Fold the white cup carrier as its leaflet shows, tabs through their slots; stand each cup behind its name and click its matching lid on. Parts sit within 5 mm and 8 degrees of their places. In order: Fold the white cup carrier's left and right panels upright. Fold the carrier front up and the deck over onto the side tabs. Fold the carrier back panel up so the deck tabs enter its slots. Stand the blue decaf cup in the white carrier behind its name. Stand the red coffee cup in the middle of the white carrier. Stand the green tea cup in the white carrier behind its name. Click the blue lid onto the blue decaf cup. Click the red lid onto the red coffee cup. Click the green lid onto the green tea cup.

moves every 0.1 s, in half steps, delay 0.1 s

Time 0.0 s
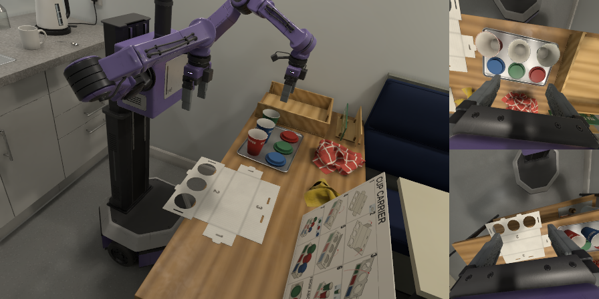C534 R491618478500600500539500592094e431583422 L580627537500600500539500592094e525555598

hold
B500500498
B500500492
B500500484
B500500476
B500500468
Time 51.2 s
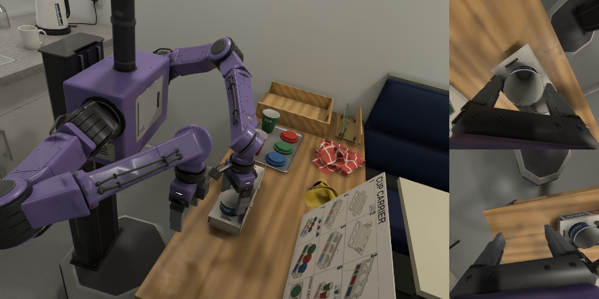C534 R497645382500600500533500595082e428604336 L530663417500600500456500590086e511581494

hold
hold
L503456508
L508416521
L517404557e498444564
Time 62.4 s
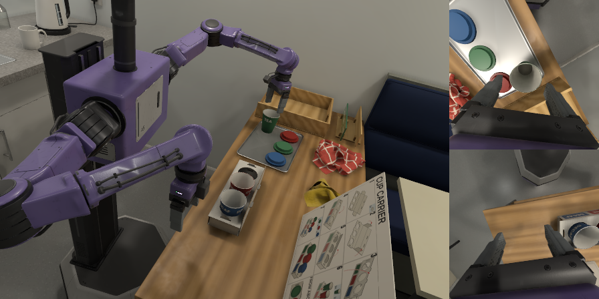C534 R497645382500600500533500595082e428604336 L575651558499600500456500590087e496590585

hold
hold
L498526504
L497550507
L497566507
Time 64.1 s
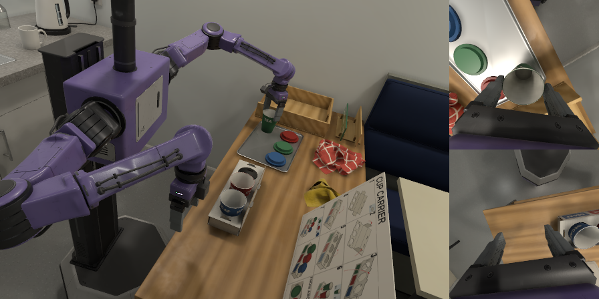C534 R497645382500600500533500595082e428604336 L575663560499600500456500590081e496593586

L500500500500500500497
hold
hold
hold
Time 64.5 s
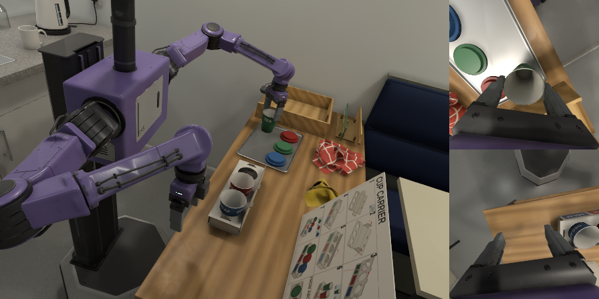C534 R497645382500600500533500595082e428604336 L575663560500600500456500590077e496593586

L493466481500500500497
L487434458e495482497
L478422425
L470434397
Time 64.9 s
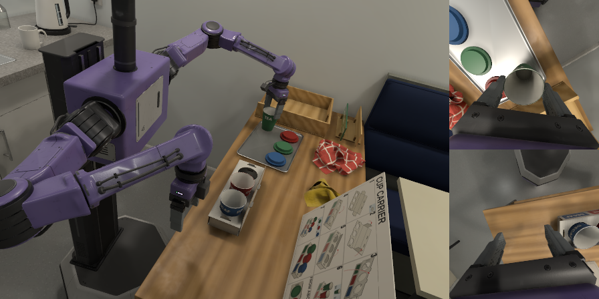C534 R497645382500600500533500595082e428604336 L574657556500600500456500590075e496592586

L464454381
L462468371500500500497
L461478368e520460463
L459484367e525462457
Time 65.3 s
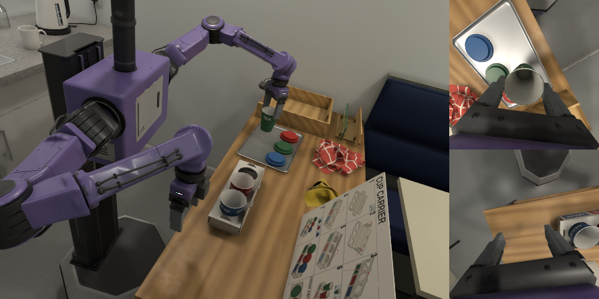C534 R497645382500600500533500595082e428604336 L568650538500600501456499590074e497585582

L458486365e528462451
L458488365e529460443
L458488365e530458437
L460488366e531460431
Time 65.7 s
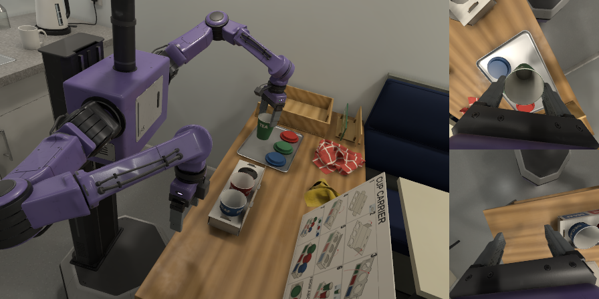C534 R497645382500600500533500595082e428604336 L562647517500600501456499590074e501579575

L460488366e530460423
L460488366e528464418
L460488366e526466413
L458488365e524470407
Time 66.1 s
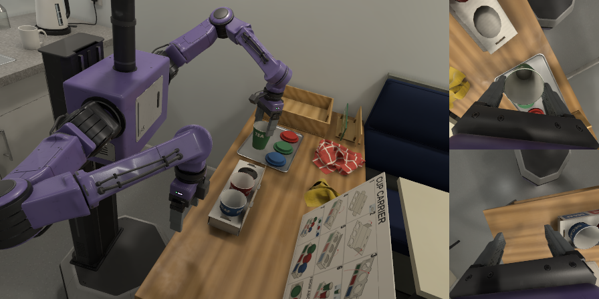C534 R497645382500600500533500595082e428604336 L556645496500600501456499590074e506573563

L458488365e523472405
L458492365e521478401
L459500367e520484399
L462508375e516492401
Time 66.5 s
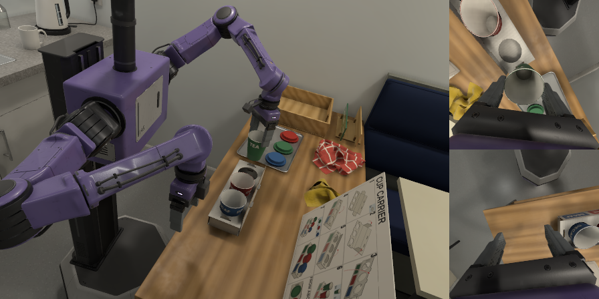C534 R497645382500600500533500595082e428604336 L549644475500600501456499590074e510568548

L473512409
L485512448
L494508480
hold
